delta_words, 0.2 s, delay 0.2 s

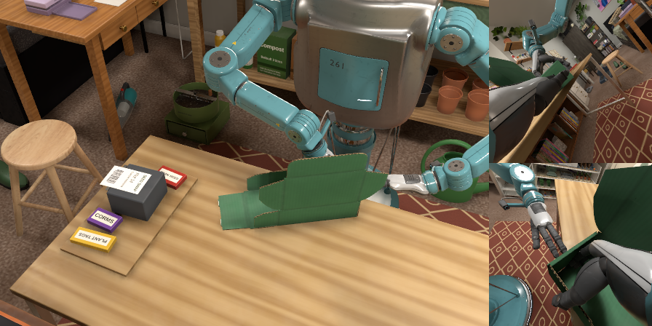R 228 976 971, 19 87 46, 51 31 -80, 70, tips 14 3 124, 16 86 125, 3 89 126. L 355 1052 956, -51 86 -1, 86 51 1, 28, tips 56 -104 74, 27 -143 97, 5 -150 106. Base. Camera 1728, -2 68 73, 100 2 0

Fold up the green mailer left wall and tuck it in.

R right 16 down 4 away 5 tipaway 1 ccw 1 tipright 1 open 6t501503500i508512499m501507500 L left 7 down 2 tipright 2 open 2t500500500i500500499m499496496 B500500500
